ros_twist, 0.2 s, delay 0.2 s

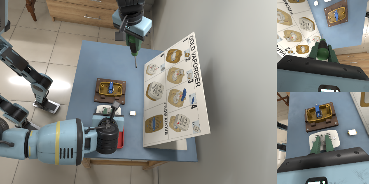R 589 -2 40, -27 65 -71, 93 38 0, 17. L 585 174 277, 16 15 -98, -97 18 -14, 29. Camera 689 -266 758, -3 49 -87, 91 38 18

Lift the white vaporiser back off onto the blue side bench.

right_twist: {linear: {x: 0.000, y: 0.003, z: 0.000}, angular: {x: 0.00, y: 0.00, z: 0.00}}
right_gripper: {position: 0.031}
left_twist: {linear: {x: 0.000, y: 0.000, z: 0.000}, angular: {x: 0.00, y: 0.00, z: 0.00}}
left_gripper: {position: 0.000}
